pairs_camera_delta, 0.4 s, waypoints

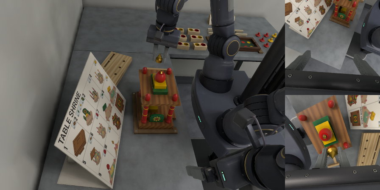R 64 -141 840, -10 68 72, -97 -24 9, 25. L 160 150 492, -28 22 93, 92 -21 33, 110. Base. Camera 1587, 10 -69 -72

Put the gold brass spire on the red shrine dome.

R: position x=+11 y=+32 z=-16 rotation rx=-0.1 ry=-1.8 rz=-2.0 grip=-25 | L: position x=+0 y=+0 z=+0 rotation rx=-0.1 ry=+0.4 rz=+0.4 | base forward=+0 left=+0 turn_left=+0.0
